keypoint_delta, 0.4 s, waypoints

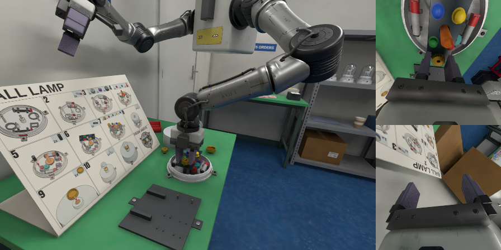R -307 -23 507, -2 76 -65, 63 -50 -60, 94. L 14 306 500, 0 100 0, 94 0 -34, 32. Base. Camera 380, 2 36 93, 100 -7 0

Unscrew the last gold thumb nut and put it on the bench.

R500500500 L500501501469500510529500488 B500500500
